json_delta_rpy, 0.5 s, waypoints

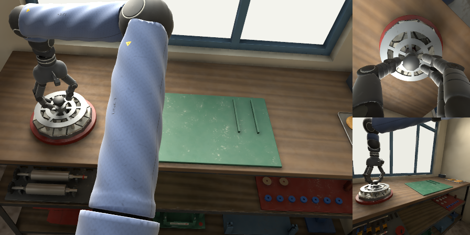R 793 139 124, -1 -1 -100, -58 82 0, 50, tips 0 -37 177, 15 35 178, -15 35 178. Base. Camera -4 -320 986, 67 1 -74, 9 -99 7

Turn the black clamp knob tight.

{"arm": {"position": {"x": -0.3, "y": -0.2, "z": 0.1}, "rotation": {"roll": 0.6, "pitch": -0.2, "yaw": 60.5}, "thumb": {"thumb_x": 0.0, "thumb_y": -0.5, "thumb_z": 0.2}, "index": {"index_x": 0.0, "index_y": -0.6, "index_z": -0.1}, "middle": {"middle_x": 0.0, "middle_y": -0.5, "middle_z": -0.1}}, "base": {"forward": 0.0, "left": -0.1, "turn_left": 0.0}}
